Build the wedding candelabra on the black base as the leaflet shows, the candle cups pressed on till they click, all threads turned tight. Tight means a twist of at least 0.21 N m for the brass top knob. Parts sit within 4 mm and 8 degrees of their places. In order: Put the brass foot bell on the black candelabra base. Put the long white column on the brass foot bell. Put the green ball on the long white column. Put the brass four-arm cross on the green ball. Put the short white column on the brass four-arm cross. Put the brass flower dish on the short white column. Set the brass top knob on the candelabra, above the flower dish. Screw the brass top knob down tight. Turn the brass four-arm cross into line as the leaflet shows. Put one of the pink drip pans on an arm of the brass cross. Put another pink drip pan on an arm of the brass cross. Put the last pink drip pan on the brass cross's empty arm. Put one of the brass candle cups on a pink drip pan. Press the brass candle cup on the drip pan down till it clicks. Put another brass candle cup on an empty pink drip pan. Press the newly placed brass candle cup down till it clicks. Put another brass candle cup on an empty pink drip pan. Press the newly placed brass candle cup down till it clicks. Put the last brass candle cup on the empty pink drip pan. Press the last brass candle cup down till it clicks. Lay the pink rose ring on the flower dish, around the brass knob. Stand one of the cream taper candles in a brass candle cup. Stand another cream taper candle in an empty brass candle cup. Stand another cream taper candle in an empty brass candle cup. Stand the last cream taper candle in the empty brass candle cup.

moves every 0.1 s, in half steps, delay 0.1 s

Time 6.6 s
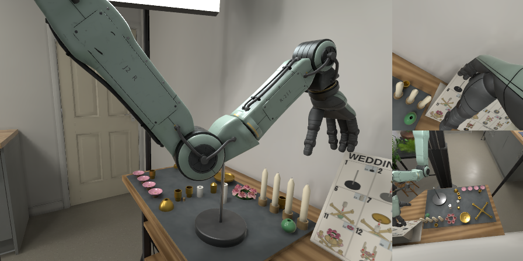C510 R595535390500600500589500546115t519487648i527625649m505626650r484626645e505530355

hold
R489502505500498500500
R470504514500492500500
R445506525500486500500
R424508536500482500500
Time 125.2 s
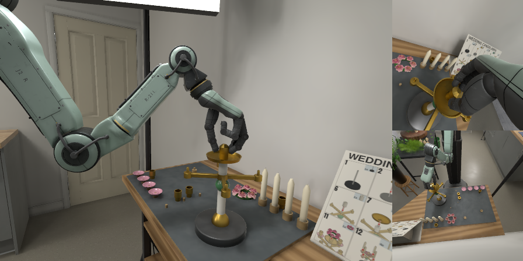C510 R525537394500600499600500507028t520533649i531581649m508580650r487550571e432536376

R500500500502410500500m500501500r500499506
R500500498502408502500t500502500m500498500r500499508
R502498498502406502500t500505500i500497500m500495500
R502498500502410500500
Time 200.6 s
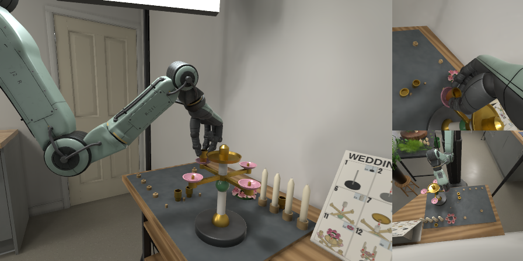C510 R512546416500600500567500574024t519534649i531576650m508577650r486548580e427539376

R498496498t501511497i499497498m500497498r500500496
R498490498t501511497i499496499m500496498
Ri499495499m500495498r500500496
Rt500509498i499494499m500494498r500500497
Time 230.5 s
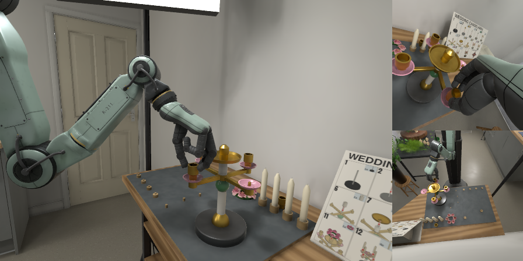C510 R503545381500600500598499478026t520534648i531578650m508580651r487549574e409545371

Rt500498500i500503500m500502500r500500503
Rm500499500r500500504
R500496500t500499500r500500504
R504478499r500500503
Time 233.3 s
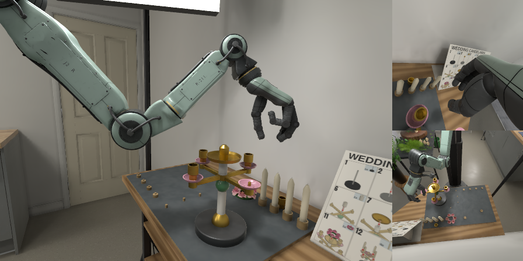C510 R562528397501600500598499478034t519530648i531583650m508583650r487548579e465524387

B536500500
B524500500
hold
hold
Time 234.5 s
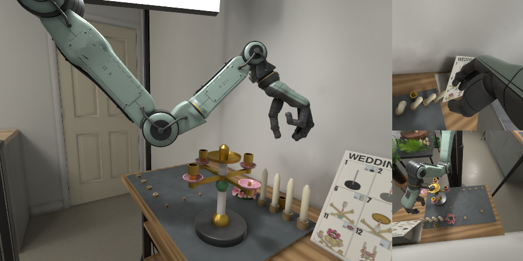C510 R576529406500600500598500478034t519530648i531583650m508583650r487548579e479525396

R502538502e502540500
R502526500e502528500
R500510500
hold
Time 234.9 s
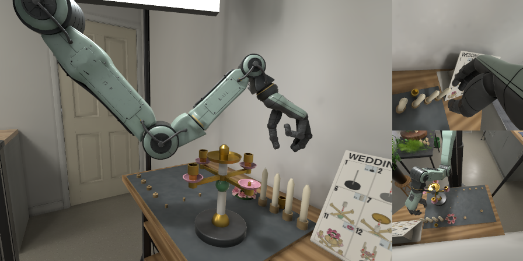C510 R576538406500600500598500478034t519530648i531583650m508583650r487548579e479534396

hold
hold
hold
R508516515496502501500t500497500i500502499m500502499
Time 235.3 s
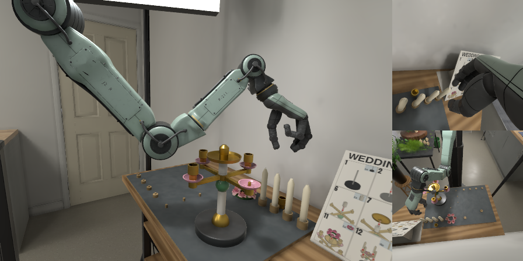C510 R576538406500600500598500478034t519530648i531583650m508583650r487548579e479534396

R516534532490504503500t500496500i500504499m500504499
R527554553486506504500t500496500m500504500
R535568566484510504500i500502500
R537570568483510506500
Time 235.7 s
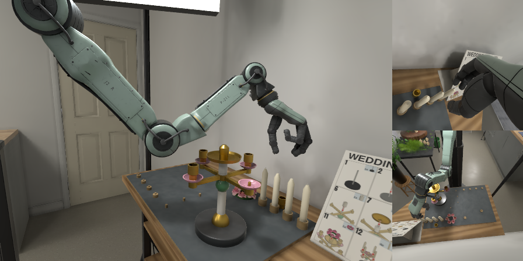C510 R579544412498600494597500476041t519527648i531586649m508586649r487548579e479533401

R534566562482508504500
R527564551484508502500
R519566540486508502500
R516568532486506504500
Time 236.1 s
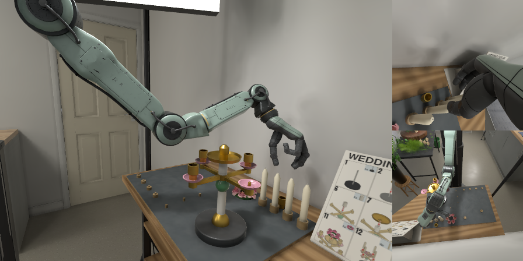C510 R586560425493598481595501468042t519526648i531587650m508587650r487548579e483526411

R510570519486506504500
R505570505488506502500
R502568500490506501500
R500560498492504501500
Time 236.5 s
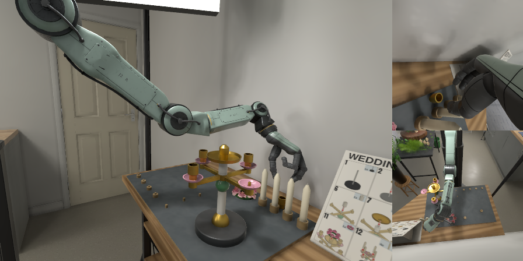C510 R589575429488595472593501464042t519526648i531587650m508587650r487548579e487520417

R498550496496502501500
R498530498
hold
hold
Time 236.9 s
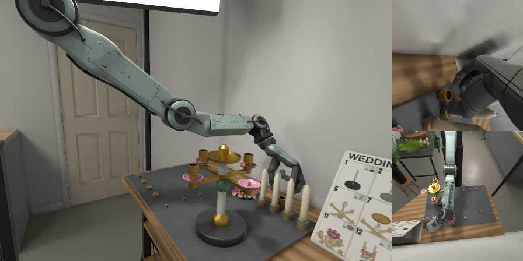C510 R588585428487594468592500462042t519526648i531587650m508587650r487548579e489517419

hold
R500516498
R499534496
R499538496
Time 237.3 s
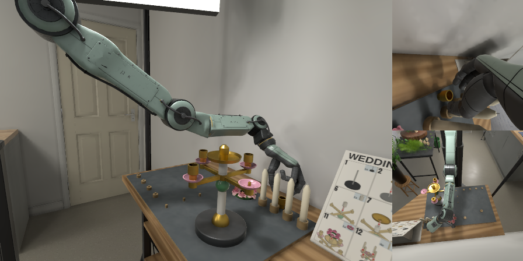C510 R588587428487594468592500462042t519526648i531587650m508587650r487548579e489517419

R500532498t500502500i500499500m500498500
R498520498t500505500i500496500m500495500
R498510500
Rt500504500i500496500m500495500
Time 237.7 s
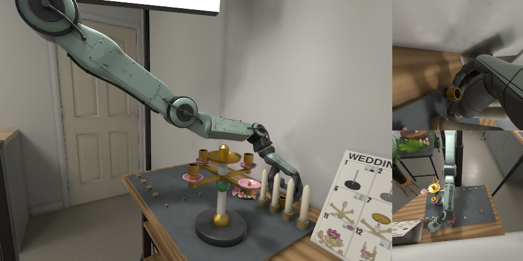C510 R588594428487594468592500462039t519528648i531585650m508585650r487548579e491515419

R500500500t500503500i500496500m500495500
Rt500503500i500496500m500495500
Rt500503500i500496500m500495500
Rt500504500i500496500m500495500
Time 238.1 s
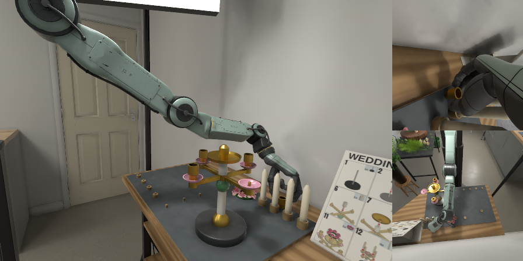C510 R588594428487594468592500462028t520532648i531580650m508578650r487548579e491514419

Rt500504500i500496500m500495500
Rt500499500i500496500m500500499
Ri500496500m500501499
Rt500504499i499500500m500497499
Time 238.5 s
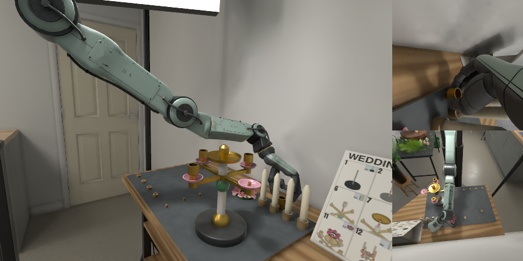C510 R588594428487594468592500462024t520533649i531576650m508576650r487548579e491514419

Rt501512498i499499500m500494499r500500498
Ri499499499r500500496
Rt501511498i500496499m500494498
R500498500t501511497m500493497r500500496
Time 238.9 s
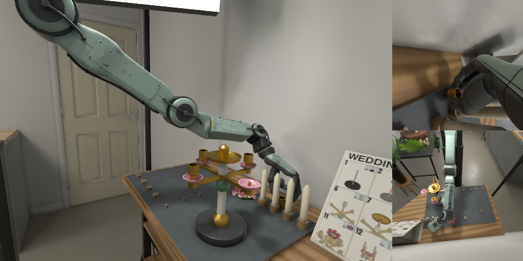C510 R588594428487594468592500462022t520535649i531576650m508576650r487549577e491515419

R500480500r500500497
R500456500t500511497r500500497
R500432500500496500500r500501497
R500414500500494500500t500513497i499495498m499492497r500501497
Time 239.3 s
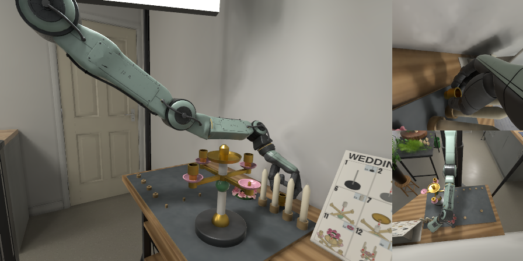C510 R588590428487594468592500462021t520535649i531575650m509575650r487549573e489517419

R500404498500492500500t500514496i499494498m499491497r500501497
R499400496500490502500t500515496r500501497
R504400481500488502500
R508404465498488500500r500501498
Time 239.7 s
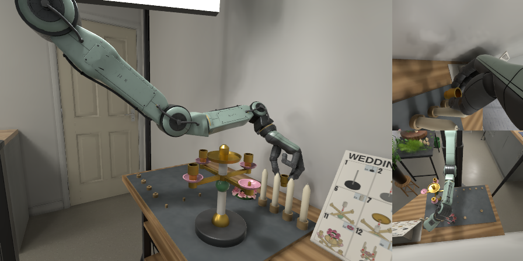C510 R588569427489594468595500468021t520535649i531575650m508575650r487550569e486522416

R499416444498486500500
R483432432500484502500
R461456430500484502500
R443476435498486500500
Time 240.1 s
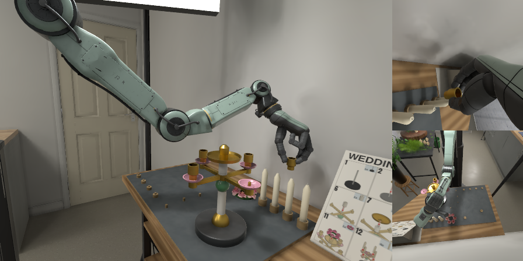C510 R587551416493594467598500479021t520535649i531575650m508575650r487551567e485525410

R429486436498486500500
R423488435500486502500
R421490431500486502500
R420490430498486502500
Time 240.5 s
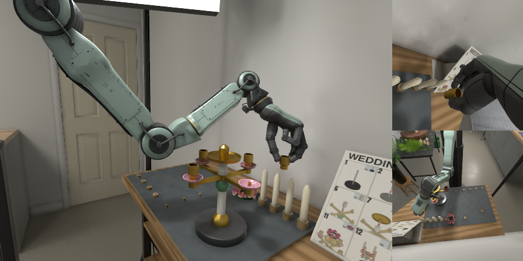C510 R573546402497594467600499490021t520535649i531575650m508575650r487551567e474537401

R420490430498486502500
R421490431500486502500
R421490431500484502500
R421490431498486502500
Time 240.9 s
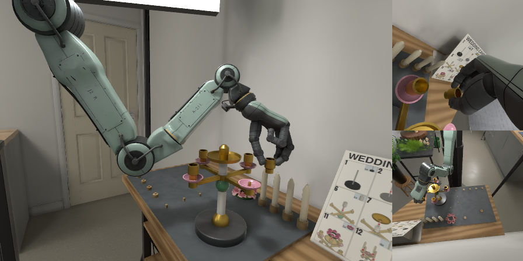C510 R555544387502594466600499502021t520535649i531575650m508575650r487551567e461546392

R432492440498488502500
R450494456500490502500
R471498476
R489500491
